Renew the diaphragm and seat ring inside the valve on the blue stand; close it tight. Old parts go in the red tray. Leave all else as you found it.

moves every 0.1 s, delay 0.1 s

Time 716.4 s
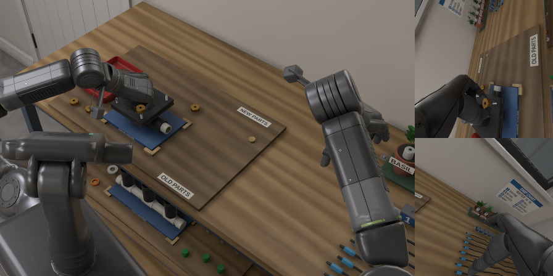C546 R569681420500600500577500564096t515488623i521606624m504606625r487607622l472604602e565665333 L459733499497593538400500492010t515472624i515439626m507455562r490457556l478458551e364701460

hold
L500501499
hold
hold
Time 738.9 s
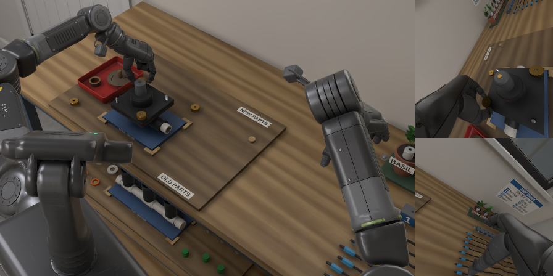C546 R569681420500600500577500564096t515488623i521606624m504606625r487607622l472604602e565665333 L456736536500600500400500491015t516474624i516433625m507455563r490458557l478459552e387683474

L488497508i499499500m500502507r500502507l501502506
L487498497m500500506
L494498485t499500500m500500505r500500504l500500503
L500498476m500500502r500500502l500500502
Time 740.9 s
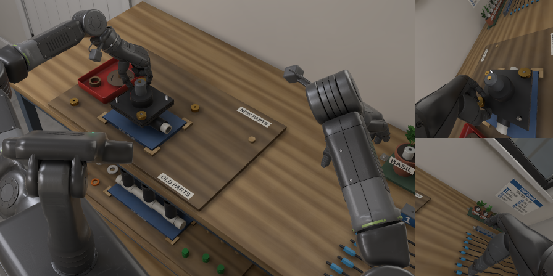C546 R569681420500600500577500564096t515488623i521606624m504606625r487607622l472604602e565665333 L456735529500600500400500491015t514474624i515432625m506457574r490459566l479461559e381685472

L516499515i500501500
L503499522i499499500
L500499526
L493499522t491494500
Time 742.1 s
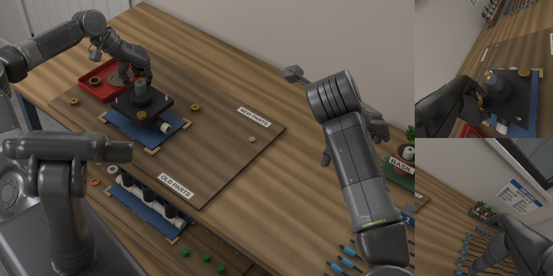C546 R569681420500600500577500564096t515488623i521606624m504606625r487607622l472604602e565665333 L454736529500600500400500491015t515474624i515431625m506457574r490459566l479461559e380686471

L515499515i499501500
L503499522i499499500
L500498526
L494499522t491495499
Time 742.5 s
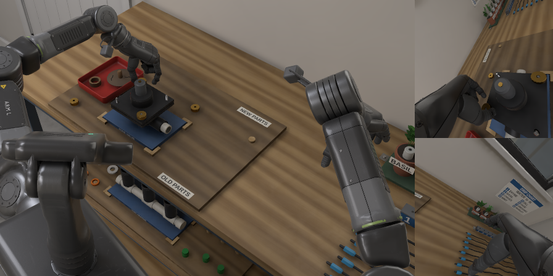C546 R569681420500600500577500564096t515488623i521606624m504606625r487607622l472604602e565665333 L459736534499600499400499491022t524481625i515432625m506457574r490459566l479461559e388682474

L480499511t490489498
L475499495
L484497482t500499500
L496497474t502501501
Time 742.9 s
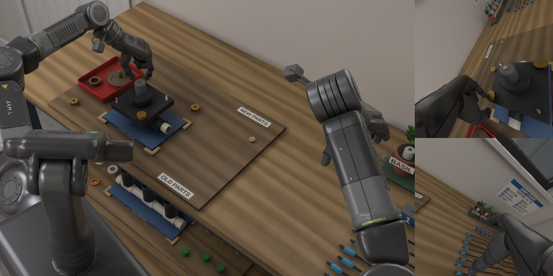C546 R569681420500600500577500564096t515488623i521606624m504606625r487607622l472604602e565665333 L452736537500600500400500491014t513473624i515431625m506457574r490459566l479461559e385683474

L499498472
L506499477i501507499
L521499488i502509499
L526499502
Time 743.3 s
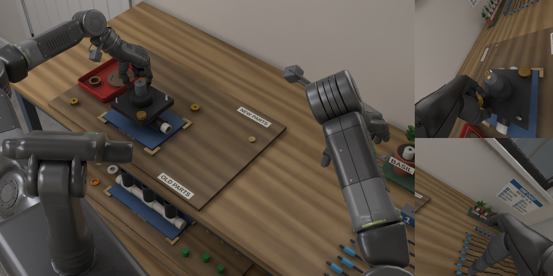C546 R569681420500600500577500564096t515488623i521606624m504606625r487607622l472604602e565665333 L454736529500600500400500491016t515474625i515431625m506457574r490459566l479461559e380686471

L516499514i500501500
L503499522
L500498526i499499500
L502499523t491496499
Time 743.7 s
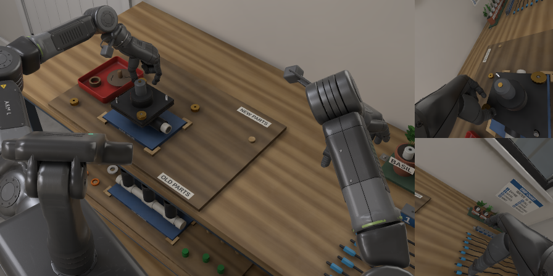C546 R569681420500600500577500564096t515488623i521606624m504606625r487607622l472604602e565665333 L459736534499600499400499491021t524481626i515433625m506457574r490459566l479461559e388682474

Lt489490498
L503499503t495491498
Lt500498499
Lt503501500
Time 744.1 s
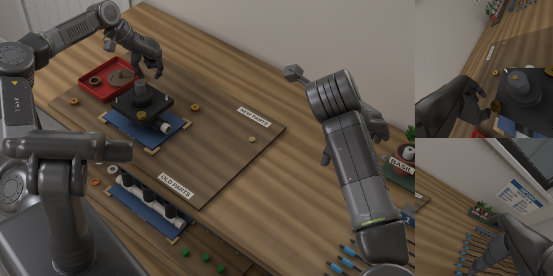C546 R569681420500600500577500564096t515488623i521606624m504606625r487607622l472604602e565665333 L461736540500600500400499491013t512472624i515432625m506457574r490459566l479461559e394681477

hold
hold
hold
L499499498
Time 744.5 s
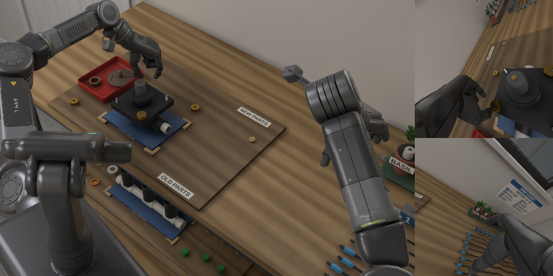C546 R569681420500600500577500564096t515488623i521606624m504606625r487607622l472604602e565665333 L460736540500600500400500491015t515474624i515432625m506457574r490459566l479461559e394681476

hold
hold
hold
hold
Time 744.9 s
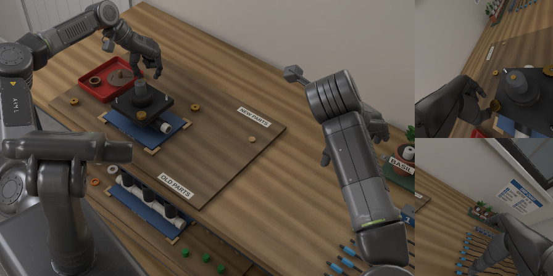C546 R569681420500600500577500564096t515488623i521606624m504606625r487607622l472604602e565665333 L460736539500600500400500491015t515474624i515432625m506457574r490459566l479461559e393681476

L483499497
L470499494
L474498487
L492497479
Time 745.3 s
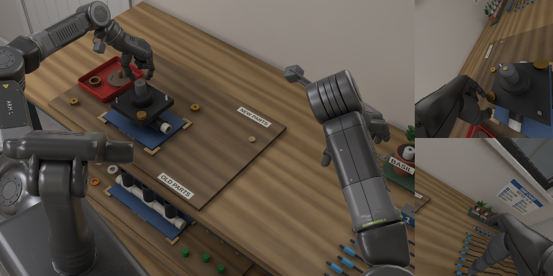C546 R569681420500600500577500564096t515488623i521606624m504606625r487607622l472604602e565665333 L453736538500600500400500491015t515474624i515432625m506457574r490459566l479461559e388682475

L501498474
L502499471
L513499481i502511499
L525498495i502510499e517493508
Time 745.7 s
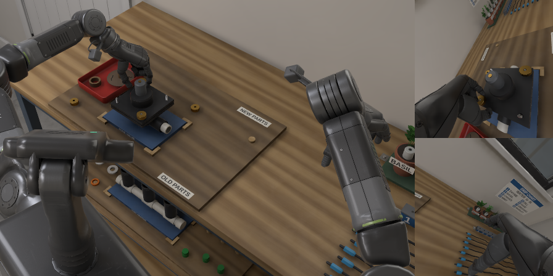C546 R569681420500600500577500564096t515488623i521606624m504606625r487607622l472604602e565665333 L454736529500600500400500491016t515474624i515431625m506457574r490459566l479461559e379686471

L523499509i500503500
L508500519i500499500
L501499524i499498500
L499498525t494498500
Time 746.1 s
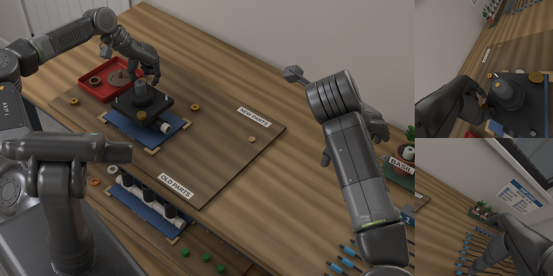C546 R569681420500600500577500564096t515488623i521606624m504606625r487607622l472604602e565665333 L459736534499600499400499491021t522480625i516433625m506457574r490459566l479461559e388682475

L487499516t491493499
L474499503t494491499
L477498488t499497500
L491497478t501500500
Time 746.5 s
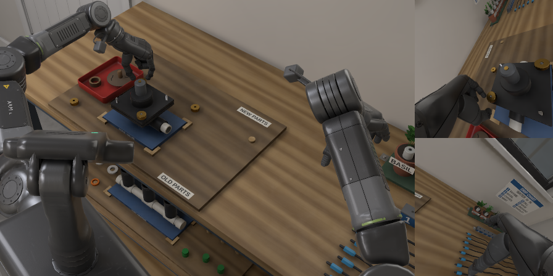C546 R569681421500600500577500564096t515488623i521606624m504606625r487607622l472604602e565665333 L453737539500600500400500491014t513473624i515432625m506457574r490459566l479461559e389683475

L500497473t502501500
L502498472i501506499
L513498481i502510499
L525499495i501510499
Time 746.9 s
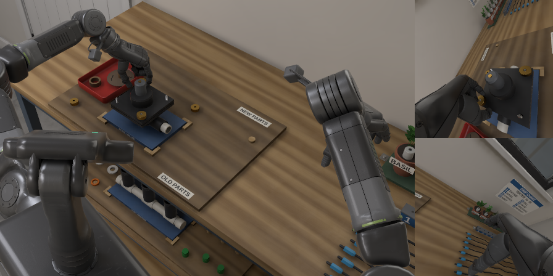C546 R569681420500600500577500564096t515488623i521606624m504606625r487607622l472604602e565665333 L454736529500600500400500491015t515474624i515431625m506457574r490459566l479461559e380686471

L522500509i500503500
L508500519i500499500
L501498524
L499498525t494498500
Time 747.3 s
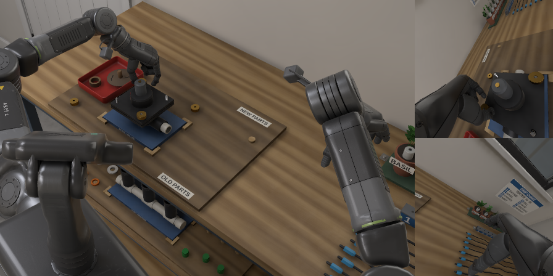C546 R569681420500600500577500564096t515488623i521606624m504606625r487607622l472604602e565665333 L459736534499600499400499491021t522480625i515433625m506457574r490459566l479461559e388682475

L487498516t491493499
L474499503t494491499
L478498488t499497499
L492497478t501500500
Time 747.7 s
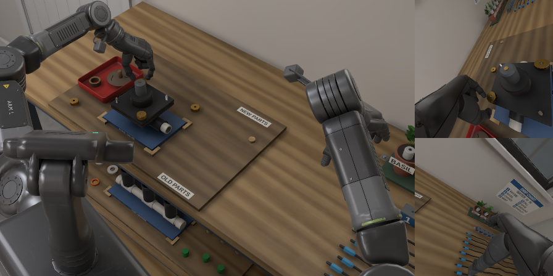C546 R569681421500600500577500564096t515488623i521606624m504606625r487607622l472604602e565665333 L453737539500600500400500491014t513473624i516432625m506457574r490459566l479461559e389683475

L499497473t502501500
L501498472i501506499
L512499481i502510499
L526499495i501509499
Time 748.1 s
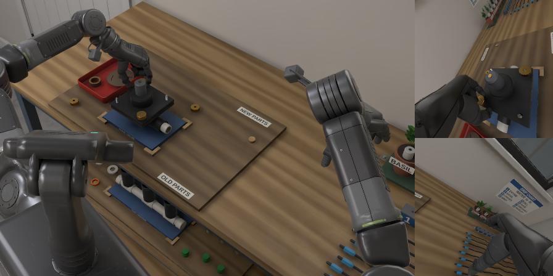C546 R569681420500600500577500564096t515488623i521606624m504606625r487607622l472604602e565665333 L453736529500600500400500491016t515474624i515429625m506457574r490459566l479461559e380686471

L523499510i500502500
L508500519i499499500
L500499524
L499498524
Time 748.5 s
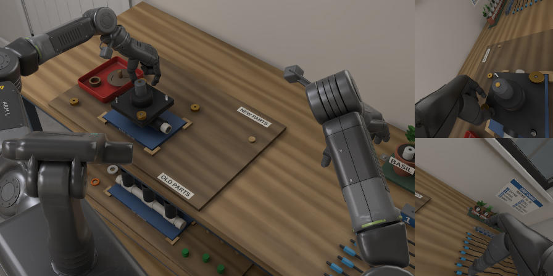C546 R569681420500600500577500564096t515488623i521606624m504606625r487607622l472604602e565665333 L459736534499600499400499491020t524479625i515433625m506457574r490459566l479461559e389682475

L487498517t489494499
L475498504t491490498
L477498489t498496499
L491497478t501500500
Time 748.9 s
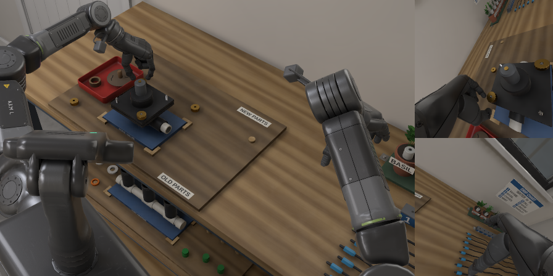C546 R569681421500600500577500564096t515488623i521606624m504606625r487607622l472604602e565665333 L452736538500600500400500491014t512473624i515432625m506457574r490459566l479461559e386683474

L499497472t502501501
L502498470
L514499477i502510499
L526498494i502510499
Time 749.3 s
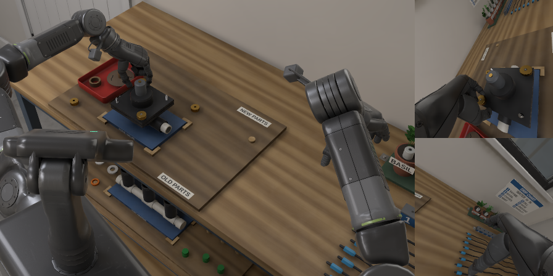C546 R569681420500600500577500564096t515488623i521606624m504606625r487607622l472604602e565665333 L454736529500600500400500491016t514474625i515430625m506457574r490459566l479461559e379686471

L522499510t501500500i501503500
L508500520
L500500525i499499500
L501499525t494499499i499499500
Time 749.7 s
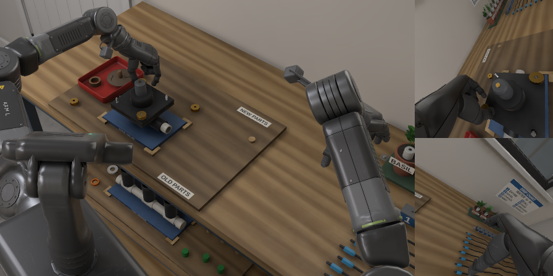C546 R569681420500600500577500564096t515488623i521606624m504606625r487607622l472604602e565665333 L459736533499600499400499491016t524476625i516433625m506457574r490459566l479461559e387682474

L502499519
Lt483494500
L501498509t479491500
Lt476489499
Lt474487498
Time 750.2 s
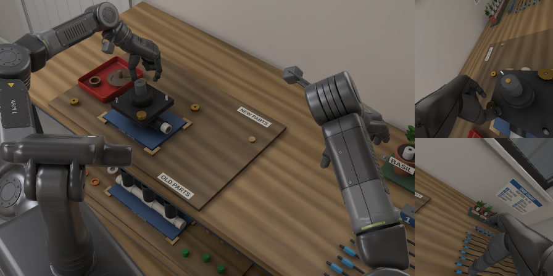C546 R569681419500600500577500564096t515488623i521606624m504606625r487607622l472604602e565665333 L460736537499600498400499490024t535483625i515432625m506457574r490459566l479461559e393681476

L500495508t472490498i500496500
L500487508t470489497
L508481503502500500500t474485495
L517480493505498501500t498499500
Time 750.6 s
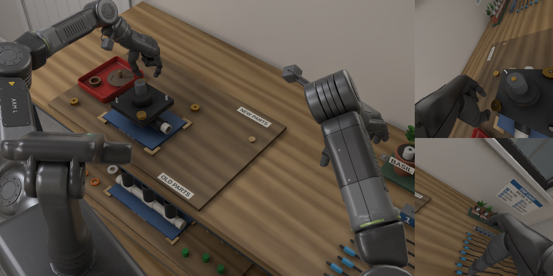C546 R569681420500600500577500564096t515488623i521606624m504606625r487607622l472604602e565665333 L460734540500600500400500490016t507474623i515429625m506457574r490459566l479461559e393680476

L530484485510495502500t509505502
L542492480513492503500t512506503e502489498
L549504478515490503500
L551515480515489503500t503502501
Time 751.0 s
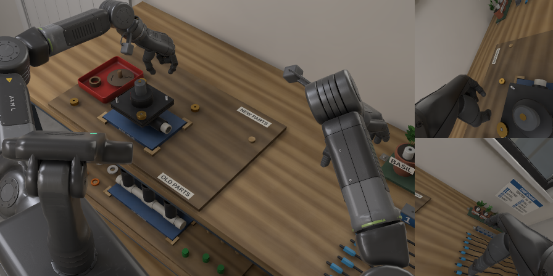C546 R569681420500600500577500564096t515488623i521606624m504606625r487607622l472604602e565665333 L473729535496599513402498482020t513477624i515428625m506457574r490459566l479461559e393676475

L548525481515490503500
L541533484514491502500
L529536487511493501500
L516533491507495501500
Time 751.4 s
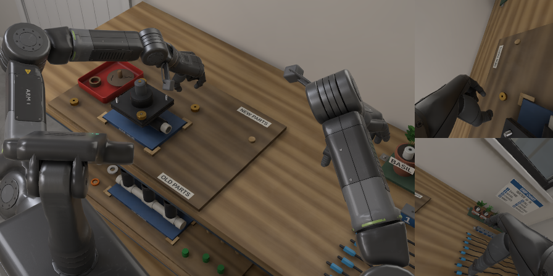C546 R569681420500600500577500564096t515488623i521606624m504606625r487607622l472604602e565665333 L490740529489594531405499469021t515478625i515428625m506457574r490459566l479461559e405668476

L506524495504497500500
L501511498
hold
hold
